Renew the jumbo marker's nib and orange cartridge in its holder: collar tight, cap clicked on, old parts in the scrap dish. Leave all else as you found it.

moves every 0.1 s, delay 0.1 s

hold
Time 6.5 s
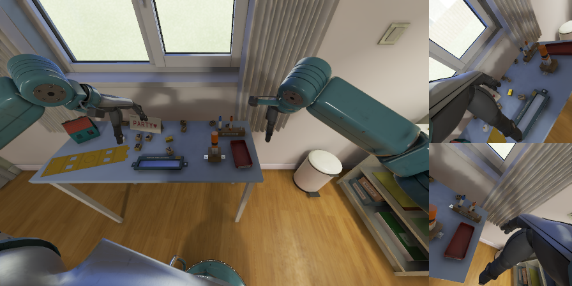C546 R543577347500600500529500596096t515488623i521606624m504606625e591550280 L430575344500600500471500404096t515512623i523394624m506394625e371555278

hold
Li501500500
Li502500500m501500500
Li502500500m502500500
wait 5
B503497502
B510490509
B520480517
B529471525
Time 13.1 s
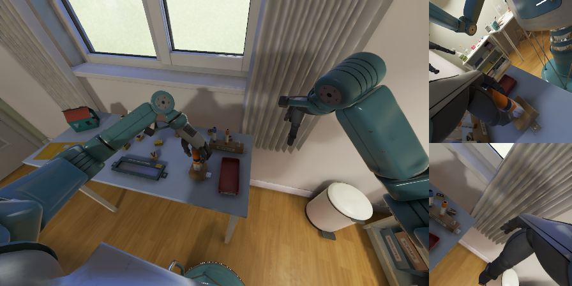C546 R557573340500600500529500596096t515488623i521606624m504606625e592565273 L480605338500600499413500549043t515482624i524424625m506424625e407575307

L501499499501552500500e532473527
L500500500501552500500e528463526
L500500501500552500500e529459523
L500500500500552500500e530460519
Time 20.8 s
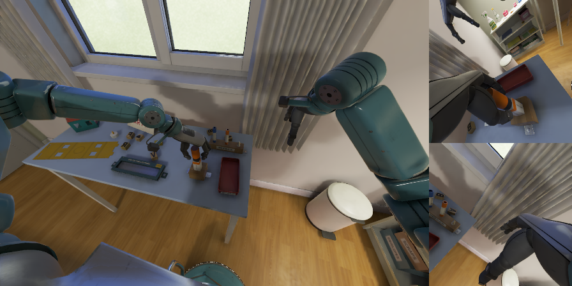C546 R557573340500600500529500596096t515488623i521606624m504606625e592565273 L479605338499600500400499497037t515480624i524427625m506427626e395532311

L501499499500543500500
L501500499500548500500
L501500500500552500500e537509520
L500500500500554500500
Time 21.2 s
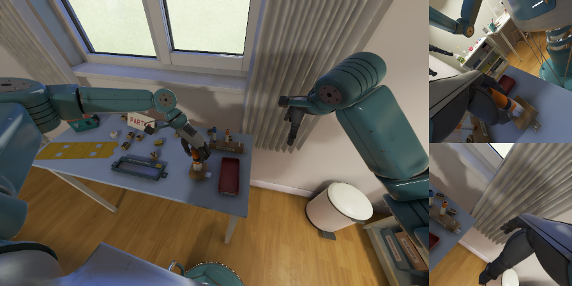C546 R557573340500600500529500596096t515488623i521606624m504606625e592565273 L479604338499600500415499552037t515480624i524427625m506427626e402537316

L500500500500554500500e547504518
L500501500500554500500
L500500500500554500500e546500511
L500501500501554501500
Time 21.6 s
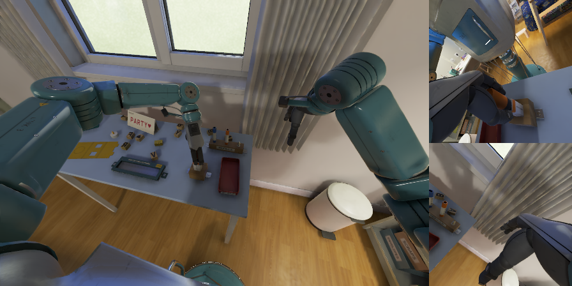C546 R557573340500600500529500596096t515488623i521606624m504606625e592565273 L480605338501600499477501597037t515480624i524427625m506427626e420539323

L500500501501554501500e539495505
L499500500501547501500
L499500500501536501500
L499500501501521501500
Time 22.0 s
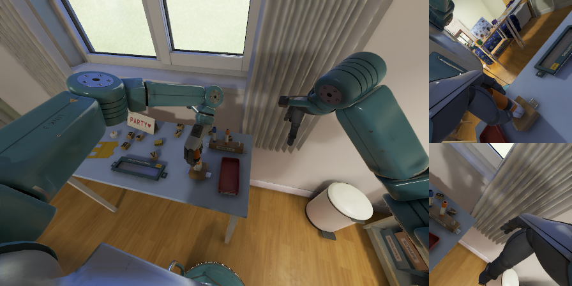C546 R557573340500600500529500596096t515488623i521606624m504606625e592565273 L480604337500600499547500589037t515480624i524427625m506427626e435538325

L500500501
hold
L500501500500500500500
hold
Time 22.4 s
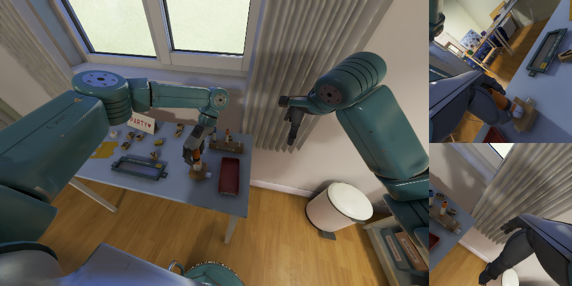C546 R557573340500600500529500596096t515488623i521606624m504606625e592565273 L480604338500600500557500582037t515480624i524427625m506427626e438538325

Lt500498500i500502500m500502500
Lt500492500i500507500m500508500
L501499499500499500500t500494500m500505500
L501499499500498500500t501492498i499504499m500504498
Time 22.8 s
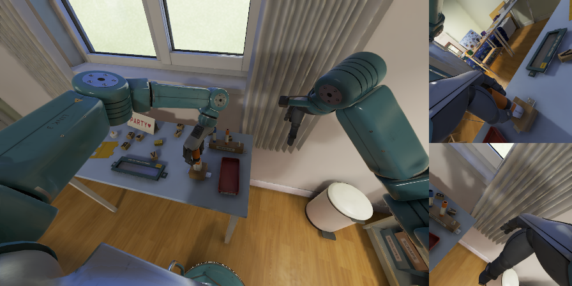C546 R557573340500600500529500596096t515488623i521606624m504606625e592565273 L480604338500600500557500582028t515475624i524431625m506432626e438538325

L500500500500498500500t500501500i500503500m500504500
L500500500500498500500t500499500i500501500m500501500
L500500500500497500500t501490498i500505499m500505499
L500500500500489500500t502480494i499509497m500508496
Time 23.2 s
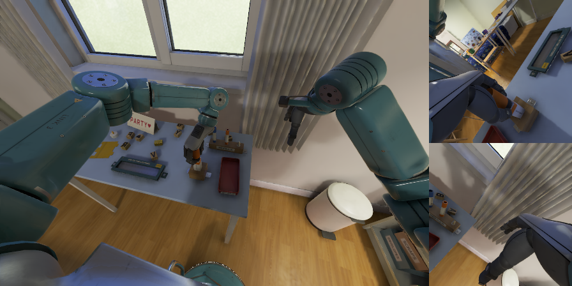C546 R557573340500600500529500596096t515488623i521606624m504606625e592565273 L480604338500600500555500584025t515474624i524434625m506435625e438538325

L500500500500477500500t502477493i498510497m499510496e489498499
L500499500500464500500
L500499500501453500500i498510497m499510496
L500500500500448499500e461502495
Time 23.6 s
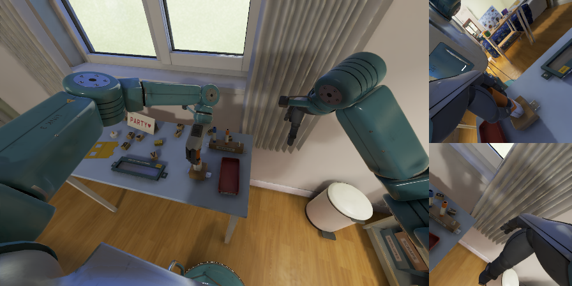C546 R557573340500600500529500596096t515488623i521606624m504606625e592565273 L480605338499600500518500598021t516471624i524435625m506436625e434538325

L500499500500446499500i499511497
L500499500500446500500
L500499500500446500500e454496485
L500499500500446500500
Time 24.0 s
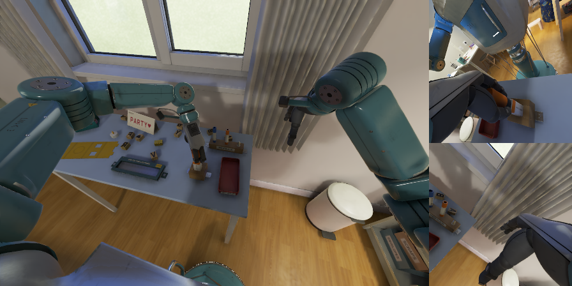C546 R557573340500600500529500596096t515488623i521606624m504606625e592565273 L480604338499600501443499582020t515471624i524436625m505436625e416539322

L500499500500446499500
L500499500500450499500e466489481
L500499500500455499500e477480485
L500500501500459500500
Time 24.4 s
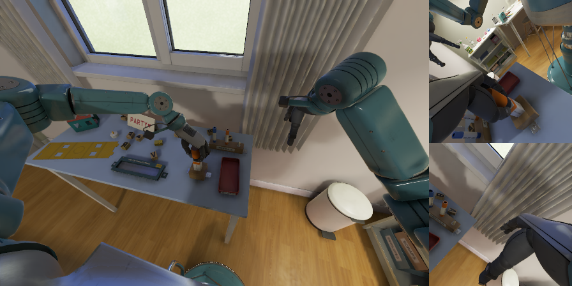C546 R557573340500600500529500596096t515488623i521606624m504606625e592565273 L480604338499600500402499521020t515471624i525436625m505436625e399535314

L500499500500463500500
L500499500500467499500e494491494
L500500500499469499500e493506495
L500500500499467500500
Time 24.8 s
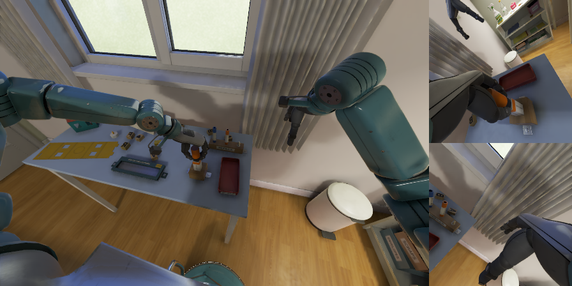C546 R557573340500600500529500596096t515488623i521606624m504606625e592565273 L480605337500600500405500470020t515471624i525436625m505436625e394528310

L500500500500464500500
L500499500501462500500
L500499501500457500500
L500499501500450500500
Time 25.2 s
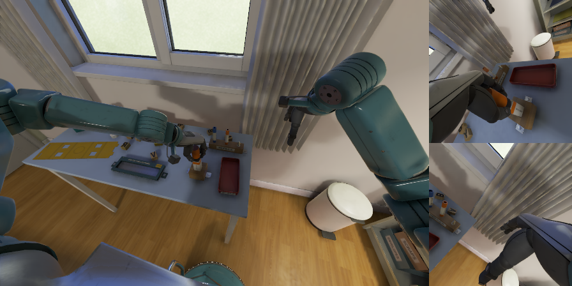C546 R557573340500600500529500596096t515488623i521606624m504606625e592565273 L480604337500600500433500426020t514471624i525436625m505436625e393533310

L500499501501446500500
L500499501501445500500e546508524
L500499501500445500500
L500499501500446501500e550507518
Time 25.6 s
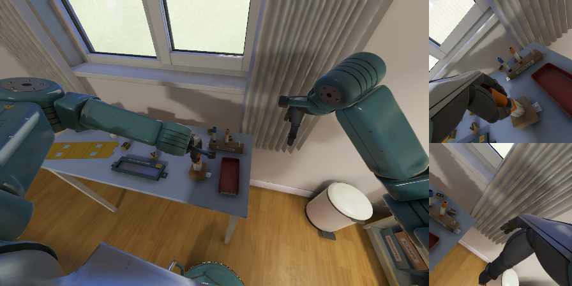C546 R557573340500600500529500596096t515488623i521606624m504606625e592565273 L480604338501600500503500400020t515471624i525436625m505436625e407538318

L500499500500454501500e544498513
L500499500500464501500e535487509
L499499500500478501500e522487505
hold
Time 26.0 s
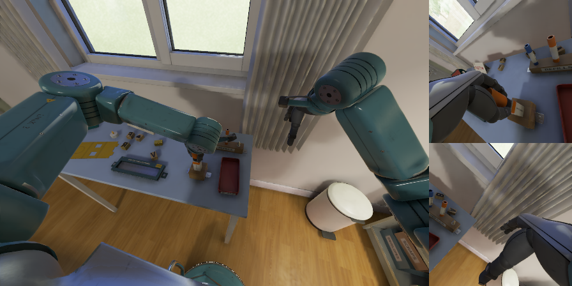C546 R557573340500600500529500596096t515488623i521606624m504606625e592565273 L480604337500600500560500420020t515471624i525436625m505436625e425537324

hold
Lt503482494i498509497m500509496
L499500500500501500500t501492498i499504499m500504499
L499500500500502500500t499500500i500499500m500499500
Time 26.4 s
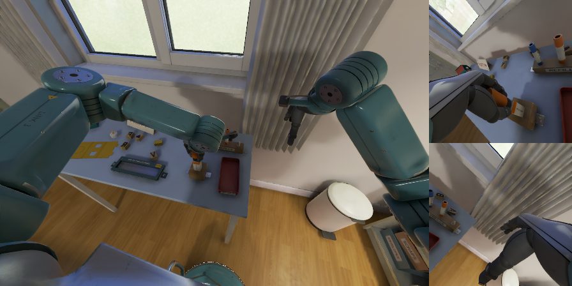C546 R557572340500600500529500596096t515488623i521606624m504606625e592565273 L480604337500600500563500422020t515471624i525436625m505436625e427536324

L499499500500503500500t500501500
Lt500501500i500498500m500498500
L500500500500502500500t500501500i500498500m500498500
L500500500500502500500t500504500i500495500m500495500
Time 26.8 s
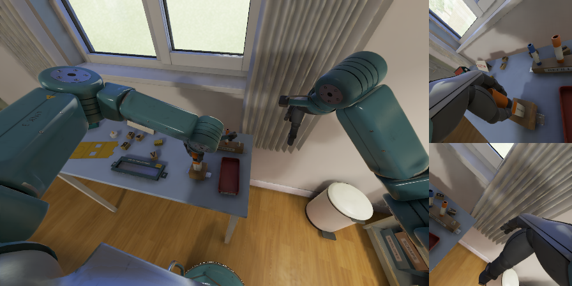C546 R557572340500600500529500596096t515488623i521606624m504606625e592565273 L480603337500600500560500420025t515474624i525434625m505434625e426535324

L500500500500504500500t500506500i500494500m500495500
L500500500500513500500t500505500i499496500m501496500
L500500500500525500500t500502500i499498500m501497500
L500500500500538499500e468491491
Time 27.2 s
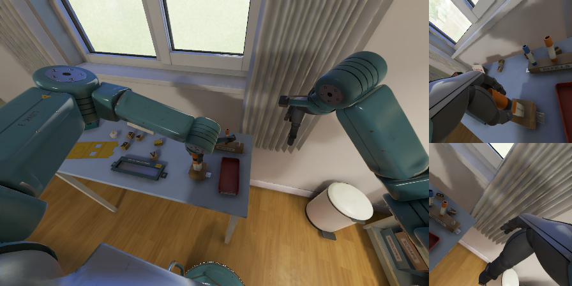C546 R557572340500600500529500596096t515488623i521606624m504606625e592565273 L480604337500600500549500413036t515479624i524428625m506429625e424535324

L499500500500548499500
L499500500500553500500e451491481
L500500500500554500500
L501500500500554500500e457492477
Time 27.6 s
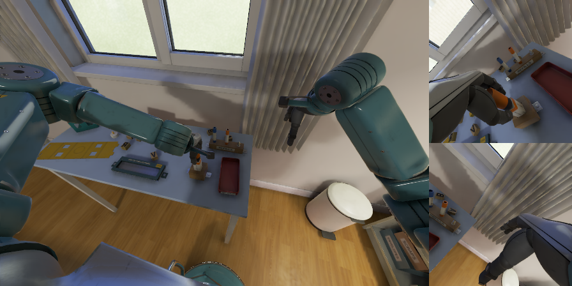C546 R557573340500600500529500596096t515488623i521606624m504606625e592565273 L480604338499600500481500402037t515479624i524428625m506427625e408532319

L500500500500553499500
L500500500500545499500e481488486
L500499500499537499500e494481493
L500499501499533500500
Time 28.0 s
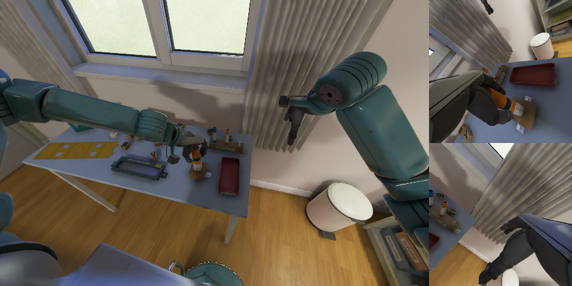C546 R557573340500600500529500596096t515488623i521606624m504606625e592565273 L480604337499600500422499438037t515479624i524428625m506427625e395528311

L500499502500530499500
L500500502501527499500e504497502
L500500502501526500500e496517501
L500500499500526500500
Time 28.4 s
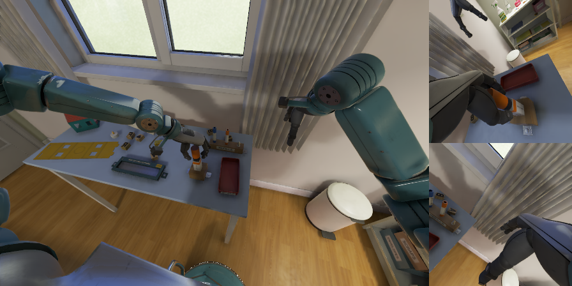C546 R557573340500600500529500596096t515488623i521606624m504606625e592565273 L480604338500600501402500480037t515479624i524428625m506427625e396525311

L500500499499530500500
L500499499500537500500
L500500499500543500500
L500500500500549500500e530512518
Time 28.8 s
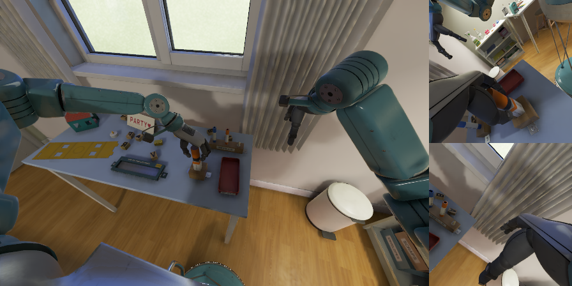C546 R557572340500600500529500596096t515488623i521606624m504606625e592565274 L479603338500600500403500522037t515479624i524428625m506427625e397531313

L501500500500553500500
L501500500500554500500e544506519
L500501500500554500500
L500500500500554500500e548502514
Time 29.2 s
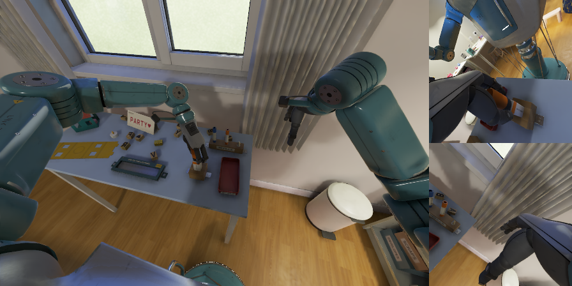C546 R557573340500600500529500596096t515488623i521606624m504606625e592565273 L480604338500600500445500583037t515479624i524428625m506427625e412536320

L500501500501554501500
L500500500501554501500e542498507
L499500500501553501500
L499500501501544501500e527495502
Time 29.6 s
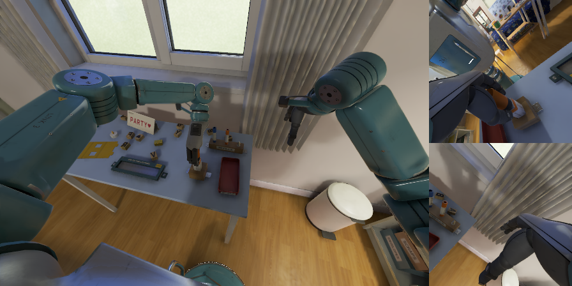C546 R557573340500600500529500596096t515488623i521606624m504606625e592565273 L480603337501600499529500596037t515479624i524428625m506427625e434537325

L500500501501533500500
L500500500501519500500
hold
hold
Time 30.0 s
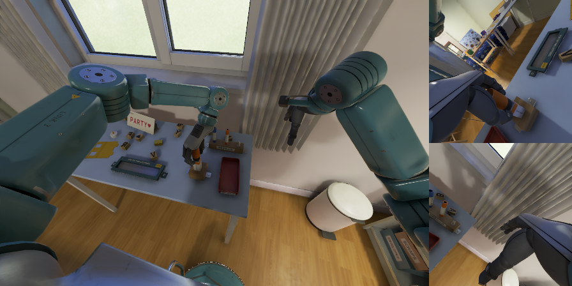C546 R557572340500600500529500596096t515488623i521606624m504606625e592565273 L480603337500600500558500582037t515479624i524428625m506427625e438535325

L500500500500499500500t500496500i500502500m500502500
L500500500500498500500t500491500i500508500m500508500
L500500501500498500500t500494500i500505500m500506500
L500500501500498500500t501494499m500502500
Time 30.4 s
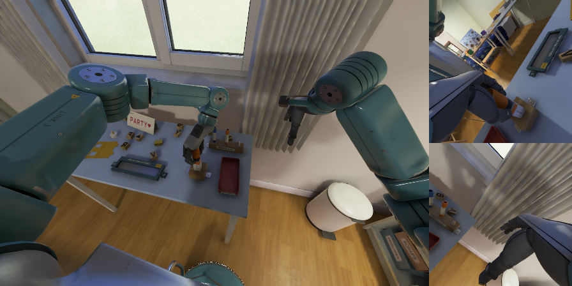C546 R557572340500600500529500596096t515488623i521606624m504606625e592565273 L480603338500600500556500583027t515474624i524432625m506432625e438535325

L500500500500498500500t501488497i499504499m500503499
L500500500500496500500t502482494i499507498m500507497
L499500499500486500500t502482495i499508498
L499500499500475500500t502481494i499510497m499509497e487500499
